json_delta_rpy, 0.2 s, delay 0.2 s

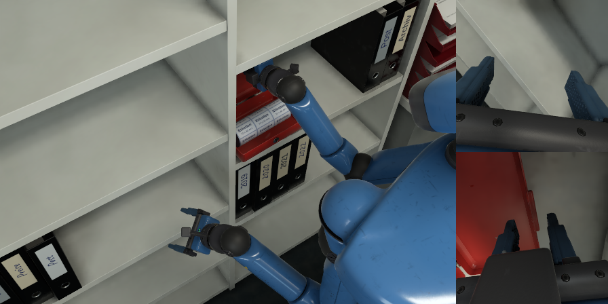R 720 41 1123, 96 4 -26, 26 1 97, 40. L 462 418 880, 77 31 -56, 57 -74 36, 94. Camera -241 708 2214, 51 -33 -79, -55 -84 -1

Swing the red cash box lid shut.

{"right": {"position": {"x": 13.3, "y": 0.5, "z": -3.4}, "grip": 0.34}}
